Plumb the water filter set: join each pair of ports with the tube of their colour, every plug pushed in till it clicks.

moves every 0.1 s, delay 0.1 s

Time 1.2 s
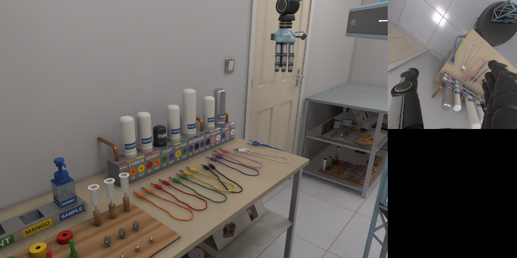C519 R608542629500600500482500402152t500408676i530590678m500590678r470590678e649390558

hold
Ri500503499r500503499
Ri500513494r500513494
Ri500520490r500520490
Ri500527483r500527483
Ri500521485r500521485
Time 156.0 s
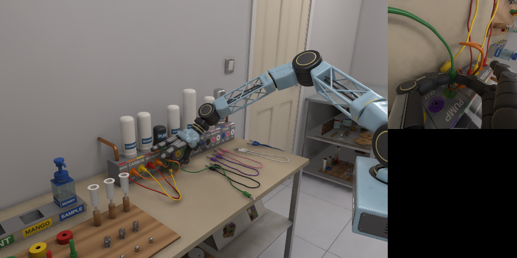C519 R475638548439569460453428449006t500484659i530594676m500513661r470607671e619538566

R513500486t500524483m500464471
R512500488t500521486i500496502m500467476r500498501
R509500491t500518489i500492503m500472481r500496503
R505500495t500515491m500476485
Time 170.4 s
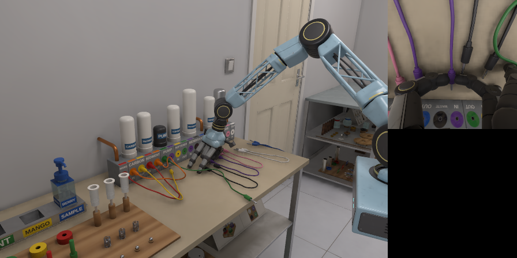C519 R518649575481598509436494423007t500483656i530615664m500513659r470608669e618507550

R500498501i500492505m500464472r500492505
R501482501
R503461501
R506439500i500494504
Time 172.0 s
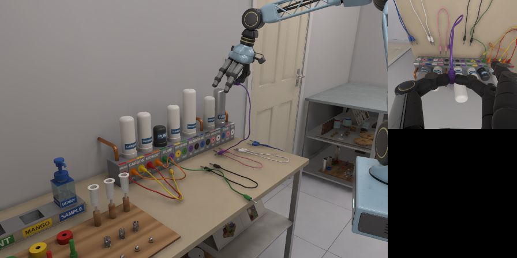C519 R544552578478596514432495427007t500483656i530596676m500513660r470599675e657467512

R514426500502501503500
R515433497501501502500
R517443494
R518458492
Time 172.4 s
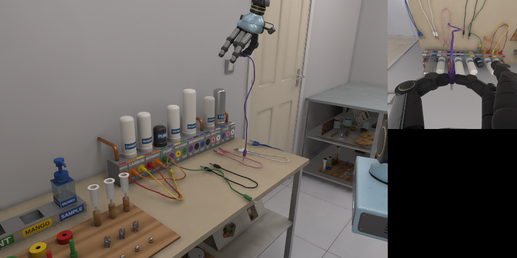C519 R550523577474595518431495428007t500483656i530596676m500513660r470599675e661460497

R519472492e506493479
R519488491e508494478
R519499491500500500500e508495478
R518508491e513497485
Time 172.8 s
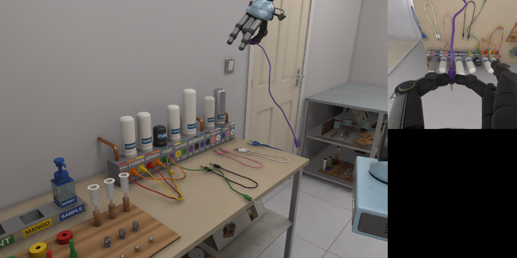C519 R558513573474595518431495428007t500483656i530596676m500513660r470599675e663457487

R518513491t500521487i500498501m500465474r500499500e520501495
R519520492t500518489i500492503m500469478r500496502e529505505
R518526491t500515492i500491504m500474483r500493503e538511517
R512529490t500512494i500492503m500478487e536513521
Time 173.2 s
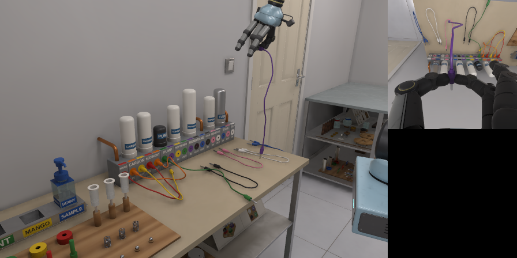C519 R566520569474595518431495428007t500483657i530591678m500513660r470597676e672457484

R505531489t500511494i500499500m500480488r500498501e525511519
R487528487499500500500t500513493i500504498m500477486e503505514
R469522487498500501500t500515491i500506498m500474482r500501499e482500511
R459517488497500501500t500518489i500506498m500470478r500502498
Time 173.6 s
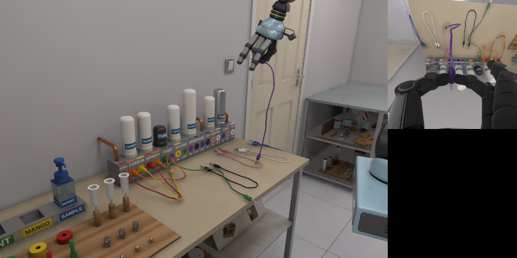C519 R564533564474595517430494428007t500482657i530589678m500513661r470593678e682461491

R461512489t500520487m500467474
R465509490498500501500t500523485m500464471r500501499
R465508490498500502500
R464509491e482506521
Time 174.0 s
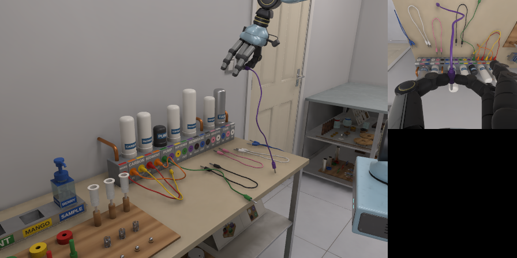C519 R548538560473595514430491429007t500483657i530593677m500513660r470594676e670461495

R464512491498500502500e487514536
R463517491497500503500e489522549
R462519492496500503500e485523546
R460524490495500503500e478519537
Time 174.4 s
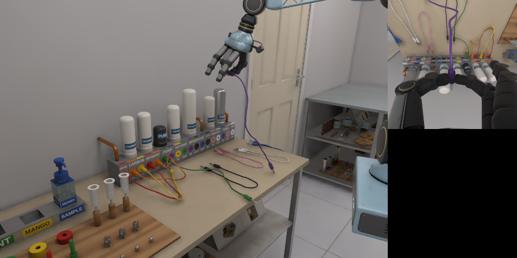C519 R533544556471595511431486429006t500483657i530594677m500513660r470594676e663466509

R455535487494500505500e473520534
R452547488492501507500e471525538
R454557489489501508500
R458562490488500509500
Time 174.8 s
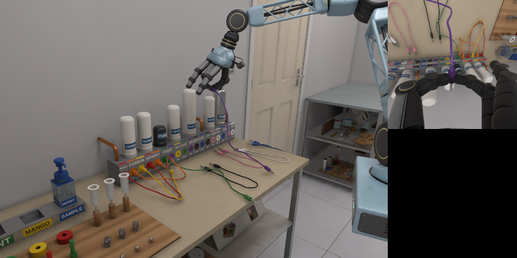C519 R513560551465594501431475432006t500483657i530594677m500512660r470594676e652475526

R467567491487499510500e481538540
R476570494486499510500e483531529
R483572497485500511500e483527524
R485574500486500511500e482532526
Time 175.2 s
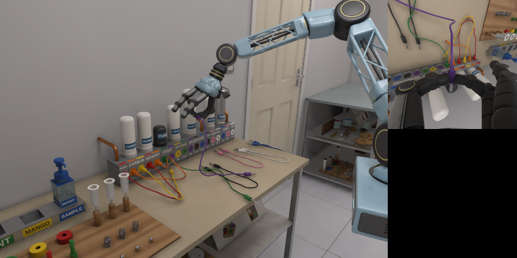C519 R500588547454587483436454439006t500483657i530594677m500512660r470594676e641490541

R484576506487500511500e479542531
R481575510488499510500e475550533
R477570515491500508500e471553530
R475563519493500506500e470552524
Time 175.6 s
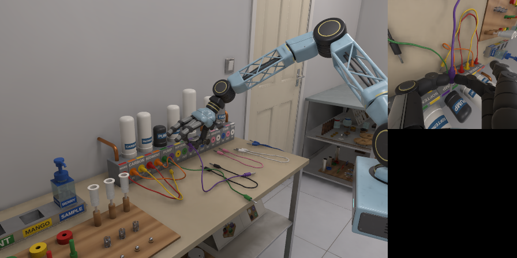C519 R491620548443575467444435449006t500483657i530594677m500512660r470594676e631507554

R478548519495500505500e476546518
R483532516497500504500e485537514
R491515510e494520508
Rt500521485m500466473e499505502
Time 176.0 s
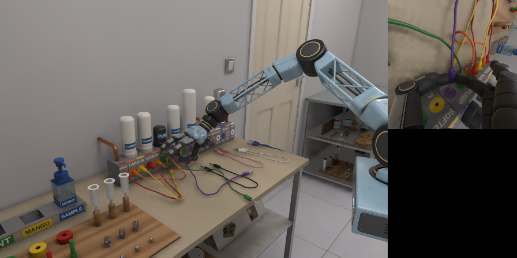C519 R482638555439569461449428453006t500483657i530594677m500512660r470594676e621527562

Rt500519487m500469476r500499501
Rt500516490i500495502m500473481r500495502
Rt500513492i500494502m500478485r500493503
Rt500511494i500496501m500482489r500496501
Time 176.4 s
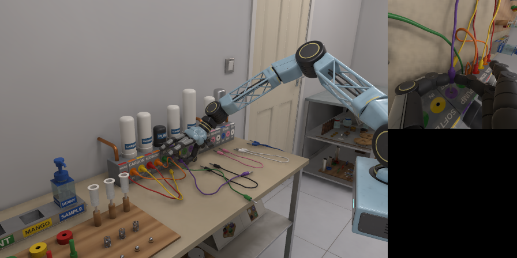C519 R482638556438569462449428453006t500483657i530591678m500512660r470591677e620528563

Ri500501499r500501500
R500500501500499499500i500504499r500504499
R498499503497495497500
R496499505495491496500i500503499r500502499
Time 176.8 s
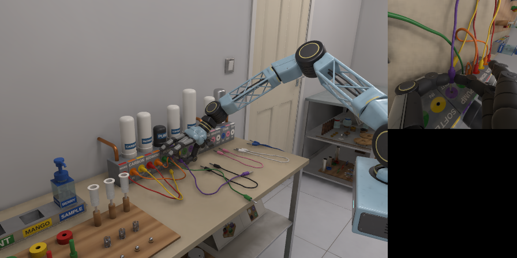C519 R482638556440569461449428453007t500482658i530592677m500513660r470592678e620528562

R497500506495490495500t500512493i500502499m500480487r500502499
R497499504496491496500i500501499m500480488r500501499
R496499502t500513492m500478486
R496501502t500511494m500482489
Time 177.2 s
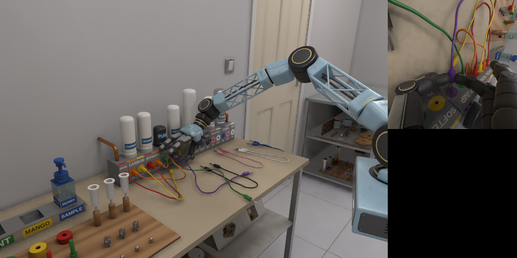C519 R481638557449570449451428451007t500482658i530594677m500512660r470594677e613533562

R496501503
R496501503
R495501504i500501500r500501500
R495500505
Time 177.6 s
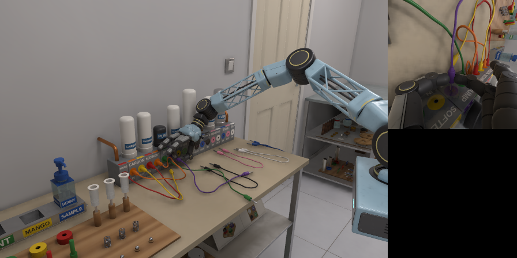C519 R479638559450570449451428451007t500482658i530594676m500513660r470594676e611535562

R495500505
R495500505501500501500
R494500506502501502500t500513492m500478486
R494500506t500516490m500475483
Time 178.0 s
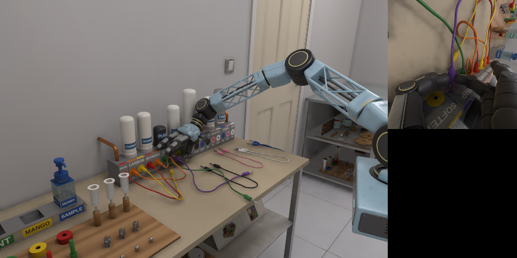C519 R478638560448570450451428450007t500482658i530595676m500513660r470595676e610536562

Rt500518488m500472479
Rt500520486m500469476
Rt500522485m500466473
Rt500523484m500464471
hold
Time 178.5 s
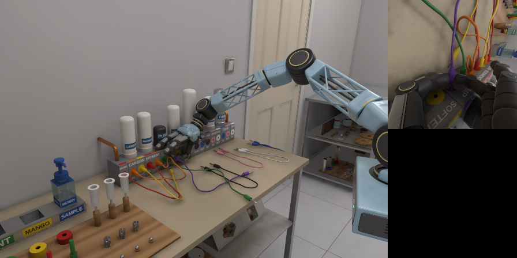C519 R477638561446570452451428451006t500483657i530595676m500513660r470595676e611535562

R499499501500499500500
R500499500500500500500t500517489m500473481
Rt500505497m500491495
Rt500499500m500499500
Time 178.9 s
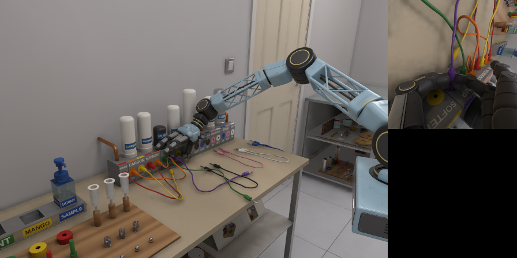C519 R477638561446570453450429451006t500483658i530595676m500513661r470595676e611535562

Rm500501500
Rt500499500
Rm500500499
Rt500497499m500502499
Rt500495499i500511494m500506499r500511494
Rt500495500i500517491m500506499r500517491
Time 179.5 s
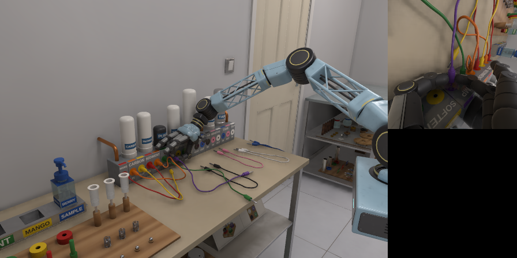C519 R477638561446570453451428451012t500480658i530595676m500515661r470595676e611535562

Rt500498501i500517490m500503500r500517490
R501500499t500501500i500516489r500516489
R503501497501500501500t500502500i500513490r500514490
R505501494502501502500t500502500i500510492r500510492
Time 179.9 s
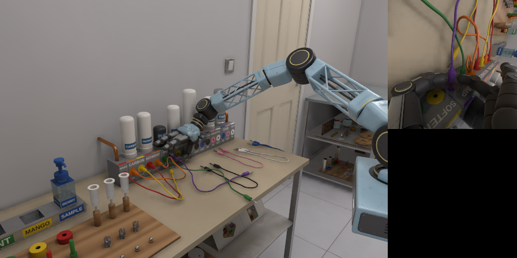C519 R477638561446570453451428451020t500476658i530614665m500520660r470614666e611535562

R506501492502501502500i500506495
R506500493502501503500t500502500m500498500r500503497
R505501494502501503500t500505500m500495500
R505501495501501502500m500495500r500501499
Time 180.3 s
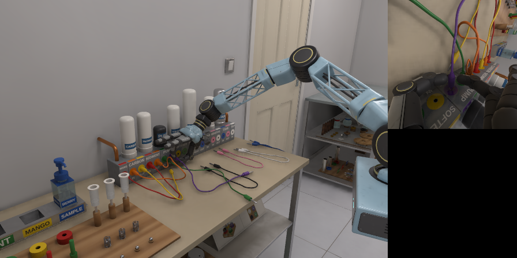C519 R479638558443569456452428449018t500478658i530624657m500519660r470624658e615533563

R503500497t500504500m500495500
Rt500498500m500495500
R500500500500500500500t500503498i500499501m500493496r500499502
Rt500511493i500494505m500482488r500495505
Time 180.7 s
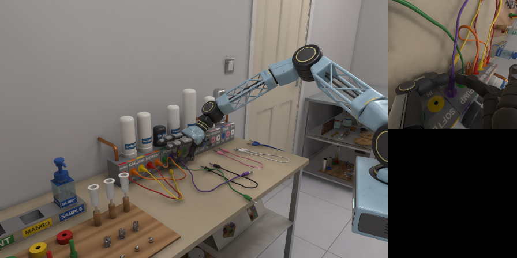C519 R480638557441569457453428449010t500481658i530624657m500514661r470625657e618532563

Rt500519488i500493506m500473479r500493506
R499500500t500520487i500492506m500471478r500491508
R499500501t500521487i500492506m500469477r500492506
R497500503t500522486i500492506m500467475r500492506
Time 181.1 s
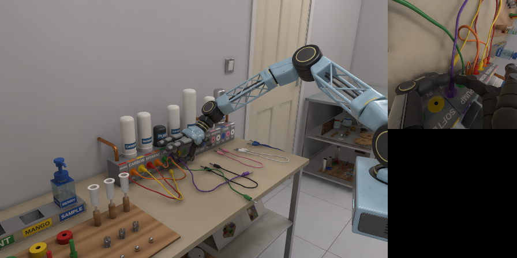C519 R480639557441569457453428449006t500483657i530617663m500512659r470618663e618532563

R494499506i500492505m500466473r500492505
R491499509i500492505r500492505
R489499512i500492505r500493504
R487499514i500492505r500492504
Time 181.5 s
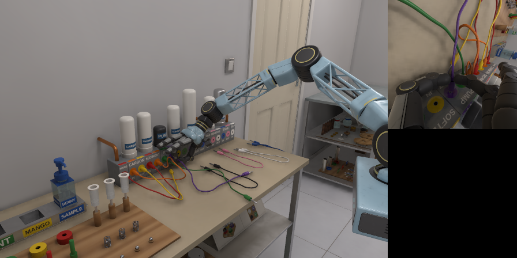C519 R479639557442569456453428449005t500484657i530607670m500512660r470608670e617533563

R490500510i500492504r500493504
R493499508r500494503
R494499506i500496502r500495502
R496499505i500497501
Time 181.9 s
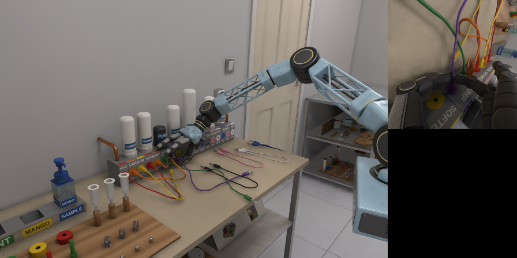C519 R478639559442569456453428449005t500484657i530598675m500513659r470599674e615534563

R497499504r500497501
hold
hold
R498499502
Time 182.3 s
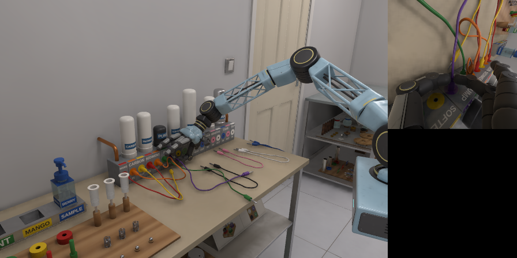C519 R478639559441569457453428449005t500484657i530595676m500512660r470595676e615534563

R500499500t500517490m500472481
Rt500506497m500489495
Rt500499500m500499500
R499500501m500501500
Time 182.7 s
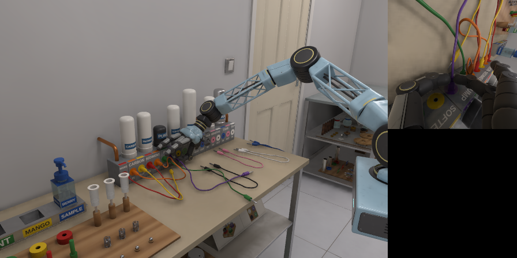C519 R478639559441569457453428449005t500484657i530595676m500512660r470595676e616533563

Rt500499500
Rm500501500
R500498500t500497500m500503500
R502488500t500493500i500510495m500508500r500510495
R506475499501500499500t500489501i500519489m500510500r500519489
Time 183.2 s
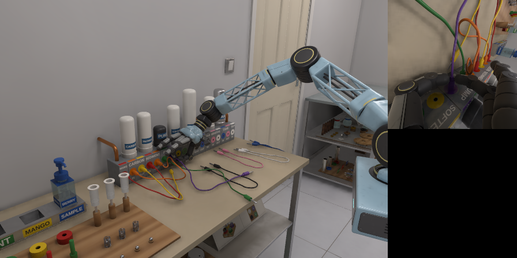C519 R478638559441569457453428449011t500481657i530595676m500516660r470595676e616533563

R513461497503500497500t500490501i500520488m500507500r500520488e512464488
R519454493506500495500t500496500i500518488m500503500r500518488e513451480
R521468489510504490500t500501500i500512491e505444470
R520490485513508485500t500503500i500507494r500507494e491444461
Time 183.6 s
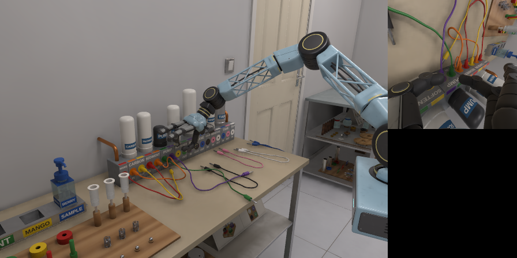C519 R484622558444574462449434445029t500471658i530619662m500524660r470619662e621519558

R518504481515511483500i500504497e479447454
R515506481512515485500r500503498e474451450
R511505481507520490500i500501499e472457448
R507505482504524493500e472463448
